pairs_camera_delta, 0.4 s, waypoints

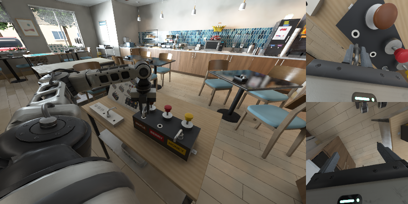R 373 82 -64, 0 84 54, -67 -40 63, 110. L -42 48 517, 0 84 54, 100 1 -2, 21. Base. Head 48 32. Camera 479, 0 -84 -54

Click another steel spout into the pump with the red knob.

R: position x=+0 y=-1 z=+0 | L: position x=+59 y=+20 z=-23 rotation rx=-0.4 ry=+23.7 rz=+15.1 grip=-21 | base forward=+0 left=+0 turn_left=+0.0 | head pan=-0.1 tilt=+0.0
